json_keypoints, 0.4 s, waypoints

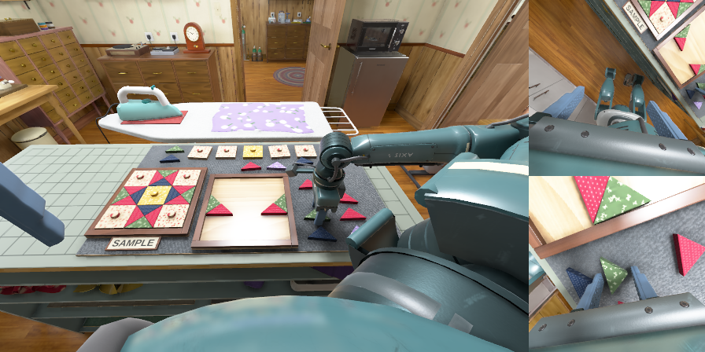R 282 -359 25, -1 0 -100, 77 -64 0, 49. L 269 106 332, 0 0 -100, 0 -100 0, 110. Base. Head -35 43. Camera 97 -48 470, 60 -42 -68, -58 -82 0
{"right": {"points": [283.0, -358.0, 144.9, 255.7, -336.3, 25.0, 308.7, -380.8, 24.8]}, "left": {"points": [268.6, 105.8, 452.0, 268.9, 40.7, 332.1, 268.6, 170.7, 331.9]}, "base": [0.0, 0.0, 0.000], "head": [-0.614, 0.750]}

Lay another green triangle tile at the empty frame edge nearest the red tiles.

{"right": {"points": [282.6, -357.5, 140.9, 262.6, -341.3, 20.7, 303.3, -375.6, 21.1]}, "left": {"points": [268.6, 105.9, 452.0, 268.9, 40.7, 332.1, 268.6, 170.7, 331.9]}, "head": [-0.612, 0.750]}
